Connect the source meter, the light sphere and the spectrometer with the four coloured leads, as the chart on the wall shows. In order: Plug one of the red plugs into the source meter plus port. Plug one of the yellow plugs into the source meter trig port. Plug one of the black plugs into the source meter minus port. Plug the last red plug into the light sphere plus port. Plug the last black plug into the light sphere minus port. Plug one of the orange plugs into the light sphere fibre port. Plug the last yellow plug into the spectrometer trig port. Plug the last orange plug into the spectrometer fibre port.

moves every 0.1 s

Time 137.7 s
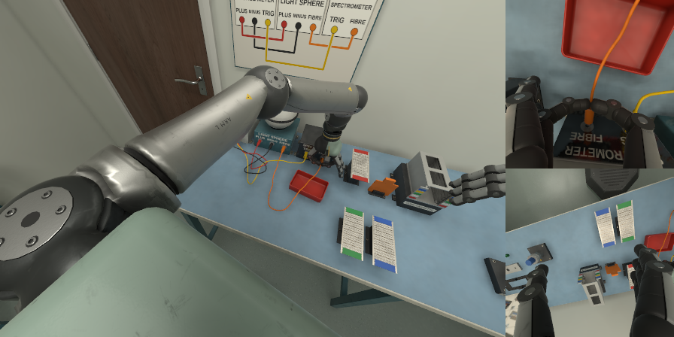C551 R613574289500600501416500554126t500425645i523574647m500574647r477574647e617494214 L567644371505600494408507538000t500510629i523420645m500494631r477416643e503547337 E533551

L499500501
L499500501
L499500501
L499499502
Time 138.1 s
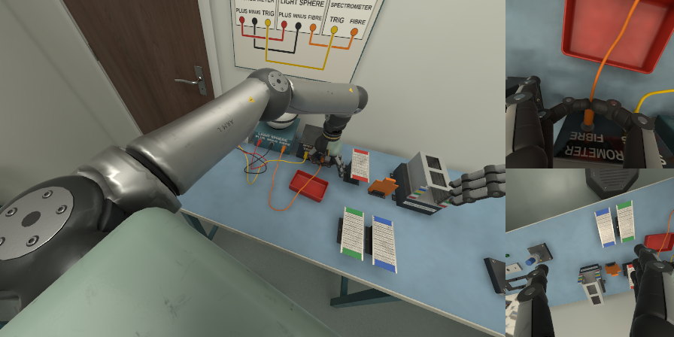C551 R613574289500600501416500554126t500425645i523574647m500574647r477574647e617494214 L568644372505600494408507538000t500510629i523420645m500494631r477416643e504548336 E533551

L500498503
hold
hold
hold
hold
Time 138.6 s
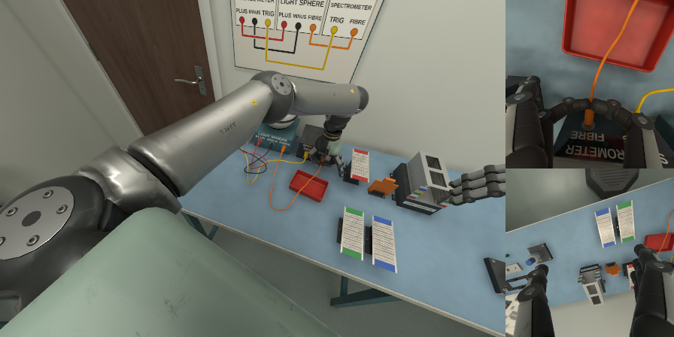C551 R613574289500600501416500554126t500425645i523574647m500574647r477574647e617495214 L568644372505600494408507538000t500510629i523420645m500494631r477416643e505549335 E533551

hold
L499497503501500499500
L501496504
L501496506
L501497507502500499500
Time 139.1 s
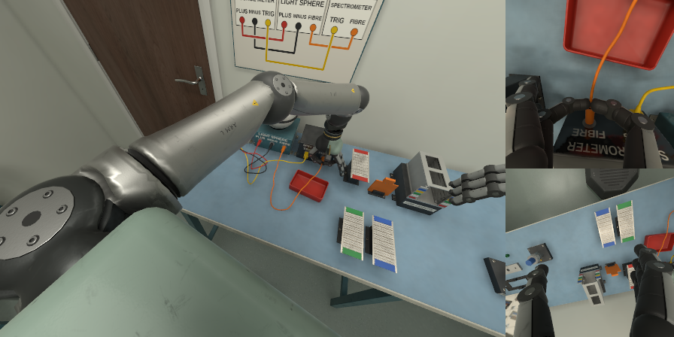C551 R613574289500600501416500554126t500425645i523574647m500574647r477574647e617495215 L569644373505600495408507538000t500510629i523420645m500493631r477416643e506549335 E533551

L501497507
L500497508
hold
hold
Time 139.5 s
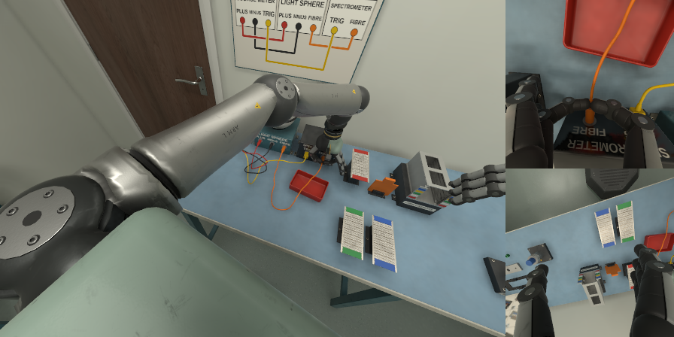C551 R613574289500600501416500554126t500425645i523574647m500574647r477574647e617495215 L570643374506600495408507538000t500511629i523420645m500493631r477416643e507549335 E533551

hold
L499498505501500501500t500494496i500499499m500511493r500494496
L498498502502500502500t500501498i500490494m500501496r500493495
L497498502503499503500t500509500i500486492m500489499r500487491
